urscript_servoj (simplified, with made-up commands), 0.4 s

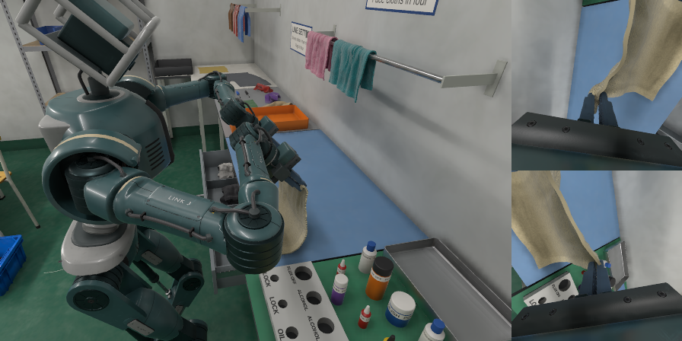R joints 87 39 -85 125 46 -90 -5, 489 -112 1031, 70 0 -72, 72 -1 70, 4. L joints 91 33 -90 123 46 -90 0, 489 82 1028, 71 0 -71, -71 -1 -71, 9. Torso joints 397. Base. Camera 239 -727 1472, 18 84 -52, 98 -21 0
right: servoj([1.5144, 0.6799, -1.4795, 2.1815, 0.7986, -1.5738, -0.0954])
right: rq_move(247)
left: servoj([1.5819, 0.5781, -1.5675, 2.1433, 0.8009, -1.5725, 0.0014])
left: rq_move(234)
set_torso([0.397])
set_base([0.000, 0.000, 0.0000])

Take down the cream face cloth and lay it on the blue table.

right: servoj([1.4476, 0.6544, -1.5241, 2.0431, 0.7101, -1.4564, -0.1417])
right: rq_move(244)
left: servoj([1.5141, 0.5648, -1.6108, 2.0074, 0.7129, -1.4532, -0.0511])
left: rq_move(239)
set_base([0.000, 0.000, 0.0001])
